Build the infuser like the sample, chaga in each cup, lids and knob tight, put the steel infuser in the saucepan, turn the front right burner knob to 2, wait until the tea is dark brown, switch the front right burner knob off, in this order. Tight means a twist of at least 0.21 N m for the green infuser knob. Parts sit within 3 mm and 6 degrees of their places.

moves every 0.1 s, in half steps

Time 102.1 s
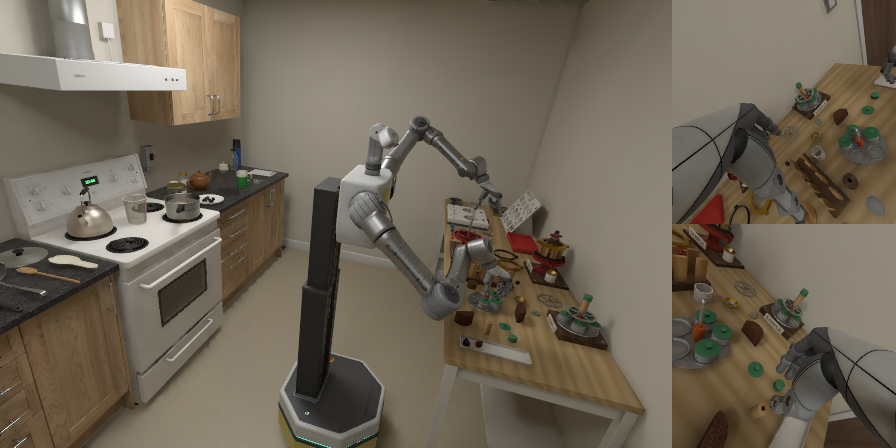C522 R681687562502600500600498500033t515526634i525575635m507575635r489543571e600658494 L701633665500600500415500553074t509510633i517388634m506453580r489457571e610549723

R458432391499498502500e452454414
R458432391e448450417
R458430391
R458432393
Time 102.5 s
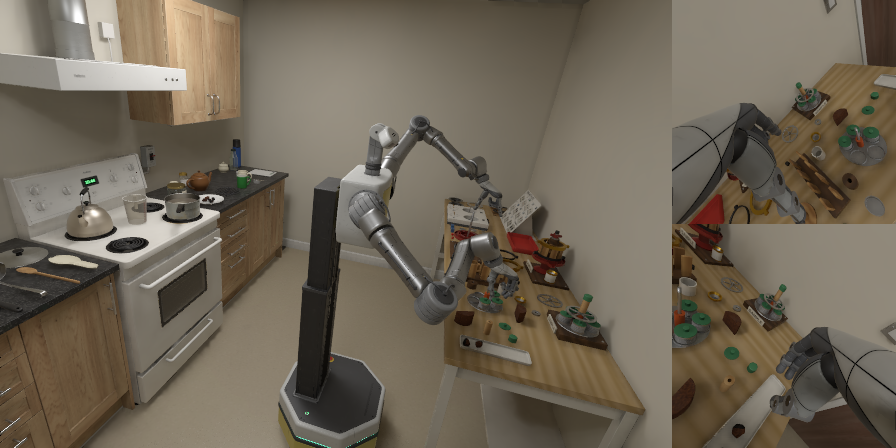C522 R673675542501600499600499501033t515526634i525575635m507575635r489543571e588648476 L701633665500600500416500553074t509510633i517388634m506453580r489457571e610549723

R458430393501498502500
R458430393
R458430393
R458432393
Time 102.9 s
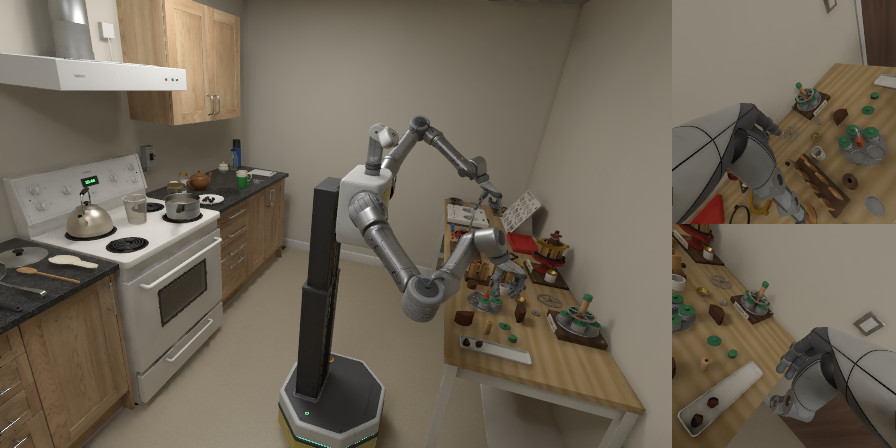C522 R665660519501600500600499502033t515526634i525575635m507575635r489543571e572634461 L701633665500600500416500553074t509510633i517388634m506453580r489457571e610549723

R458432393
R459432395
R461432397501498502500
R461434397
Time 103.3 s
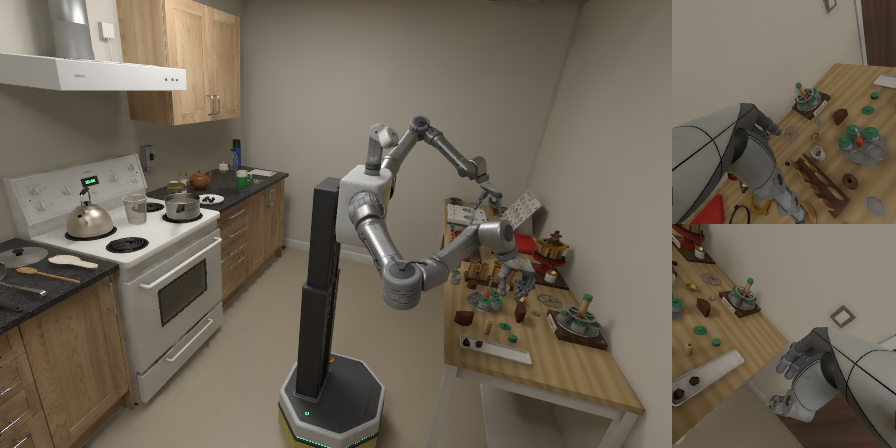C522 R655644493500600500600500503033t515526634i525575635m507575635r489543571e553619453 L701633665500600500415500553074t509510633i517388634m506453580r489457571e610549723

R465440410
R470452429
R482468455
R491486482
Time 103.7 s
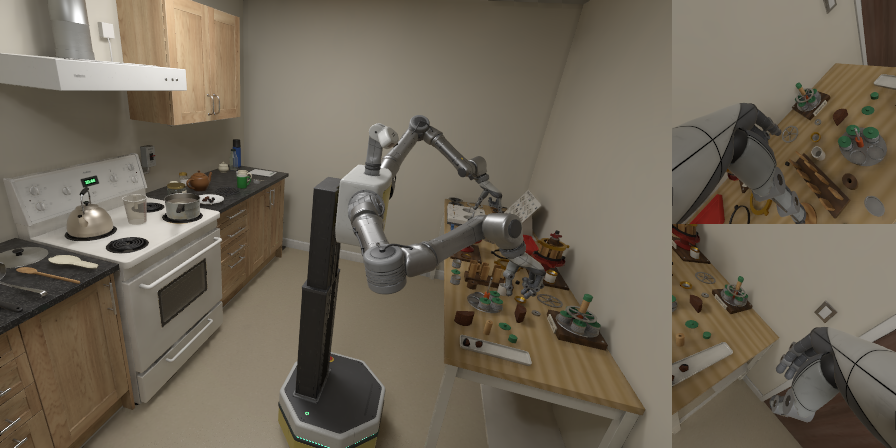C522 R649633477500600500600500503033t515526634i525575635m507575635r489543571e542608451 L701633665500600500415500553074t509510633i517388634m506453580r489457571e610549723

R498496499
hold
hold
hold
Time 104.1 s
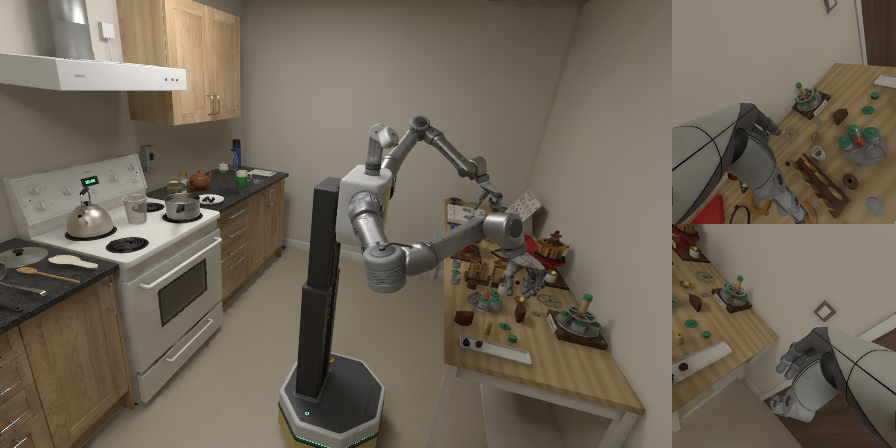C522 R649633477500600500600500503033t515526634i525575635m507575635r489543571e542608451 L701633665500600500415500553074t509510633i517388634m506453580r489457571e610549723

hold
R497498503
hold
R497500503
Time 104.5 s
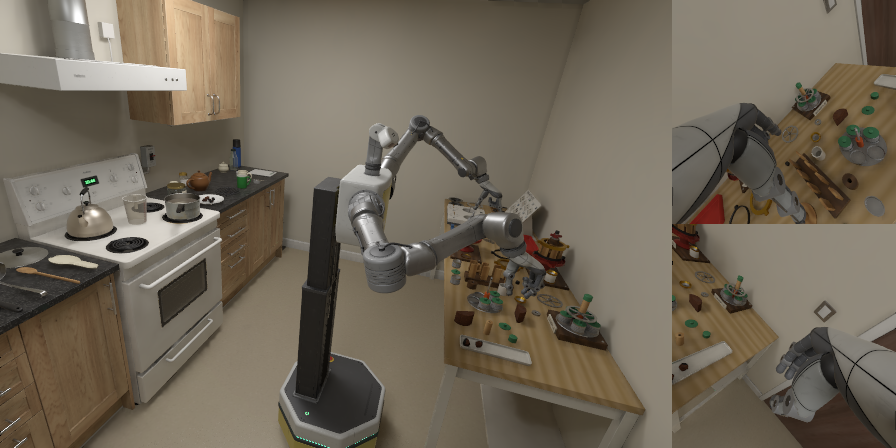C522 R649633477500600500600500503033t515526634i525575635m507575635r489543571e542608451 L701633665500600500415500553074t509510633i517388634m506453580r489457571e610549723

L497498503
hold
B499500500
B490500500
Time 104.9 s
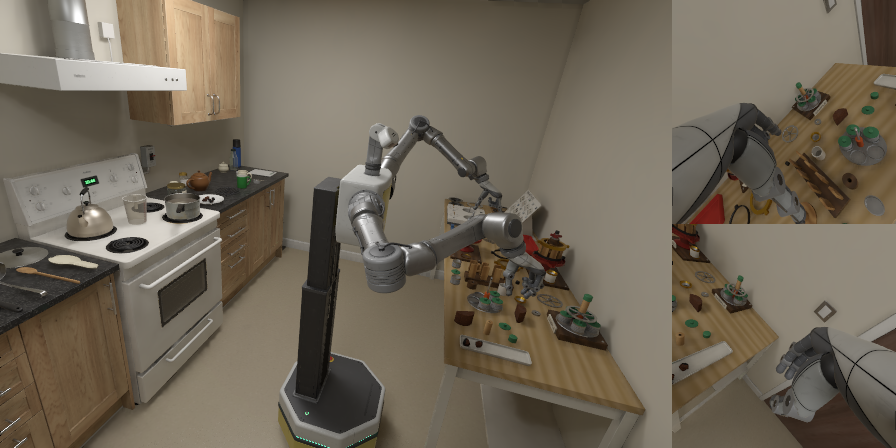C522 R649633477500600500600500503033t515526634i525575635m507575635r489543571e542608451 L701633665500600500415500553074t509510633i517388634m506453580r489457571e610549723

B476499499
B462499498
B456499498
B459499499
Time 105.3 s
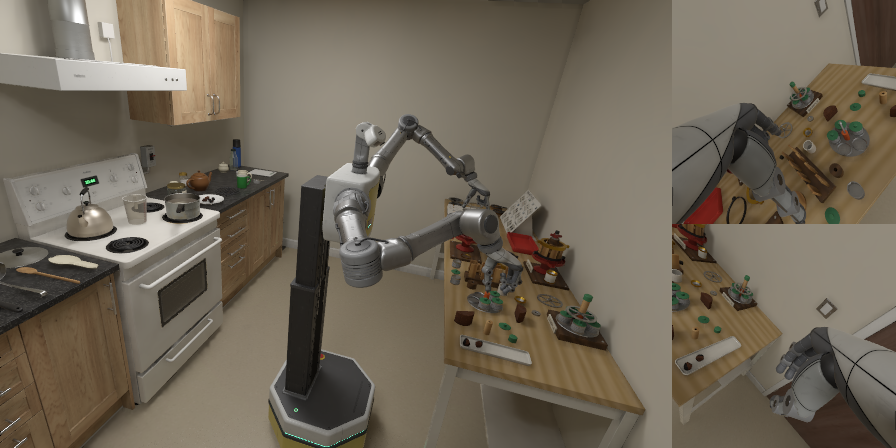C522 R631632481500600500600500503033t515526634i525575635m507575635r489543571e526607454 L684632668500600500416500554074t509510633i517388634m506453580r489457571e596549727

B472499499
B488500499
hold
hold
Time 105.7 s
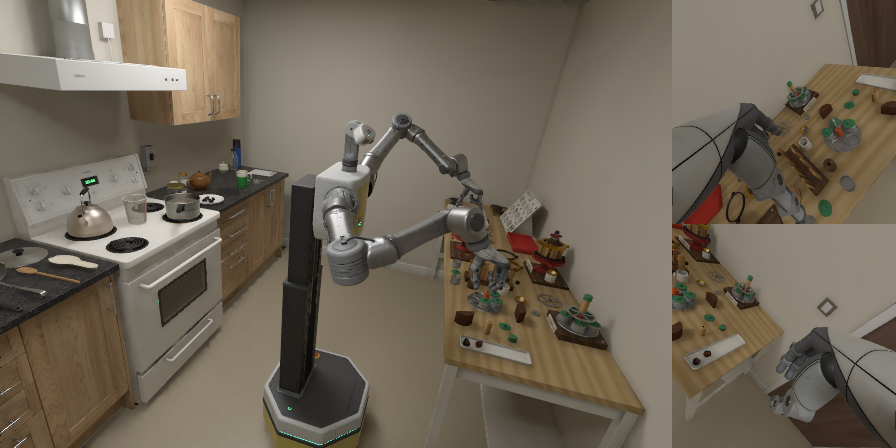C522 R627634481500600500600500502033t515526634i525575635m507575635r489543571e521609456 L680633669500600500416500554074t509510633i517388634m506453580r489457571e590549727

hold
L485492504
hold
hold
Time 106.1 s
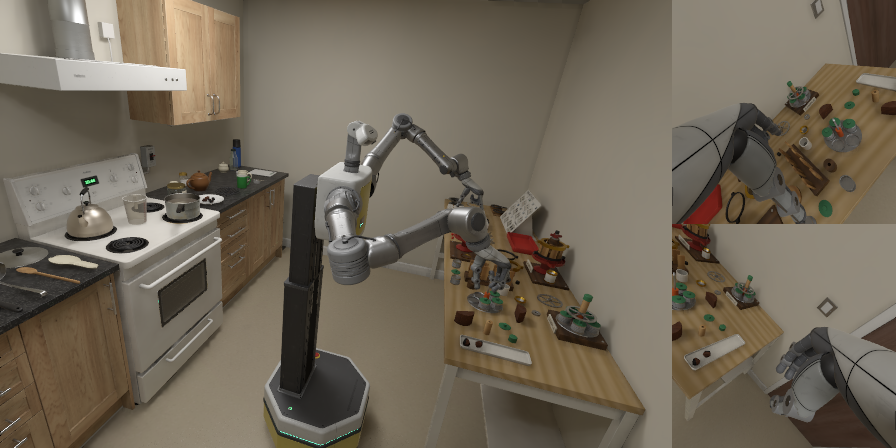C522 R626633482500600500600500502033t515526634i525575635m507575635r489543571e520607456 L679633669500600500416500554074t509510633i517388634m506453580r489457571e590549728

hold
hold
hold
B500498500
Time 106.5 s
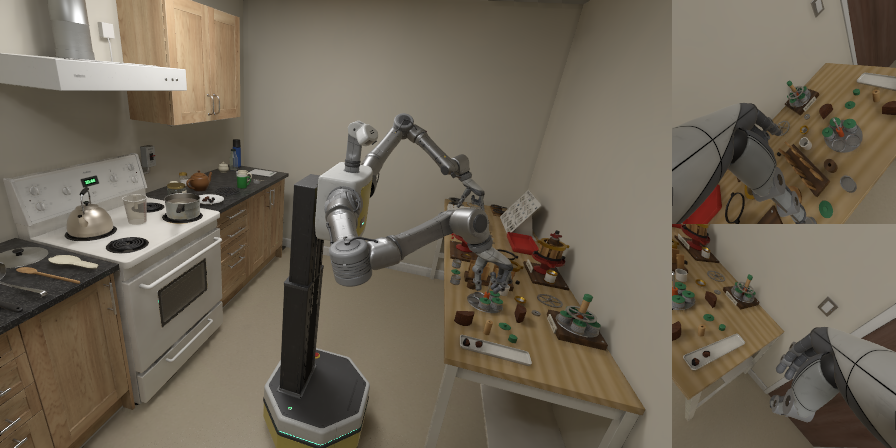C522 R628634481499600500600501502033t515526634i525575635m507575635r489543571e520608456 L681634669499600500416499554074t509510633i517388634m506453580r489457571e590549727

B500489500
B500475500
B501464501
B502462501
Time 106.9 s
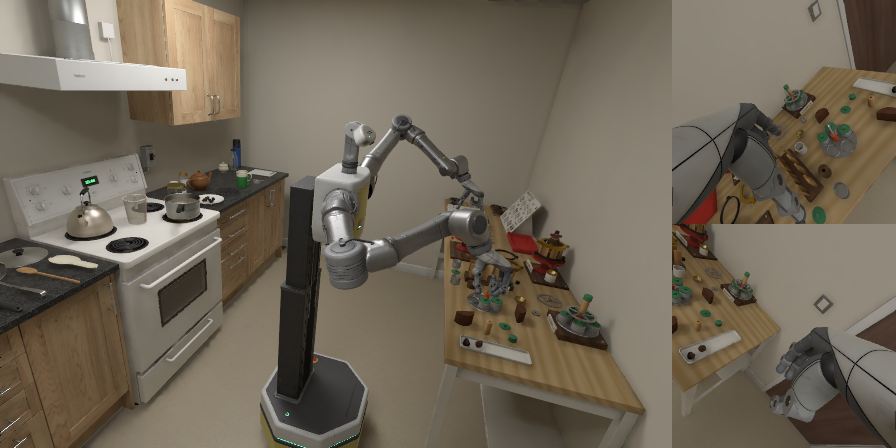C522 R625632474500600499600500503033t515526634i525575635m507575635r489543571e517608447 L677633662500600499416500554074t509510633i517388634m506453580r489457571e587549718

B502469500
B501484499
hold
hold
